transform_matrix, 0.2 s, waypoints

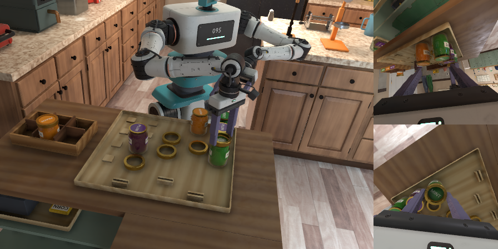R 547 -280 1015, 0 0 -100, 11 -99 0, 71. L 385 -132 1045, 30 -83 -47, 94 34 0, 95. Base. Camera 1176 -938 1636, -66 52 -54, 58 81 8
right matrix: 0.994 0.114 0.001 0.547 0.114 -0.994 0.001 -0.280 0.001 -0.001 -1.000 1.015; gripper: 0.071
left matrix: -0.160 0.939 0.304 0.385 0.443 0.343 -0.828 -0.132 -0.882 0.002 -0.471 1.045; gripper: 0.095
base: 0.000 0.000 0.000

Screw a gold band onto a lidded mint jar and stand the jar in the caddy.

right matrix: 0.998 0.070 0.002 0.547 0.070 -0.998 0.001 -0.280 0.002 -0.001 -1.000 1.008; gripper: 0.062
left matrix: -0.158 0.940 0.303 0.385 0.444 0.342 -0.828 -0.132 -0.882 0.003 -0.471 1.045
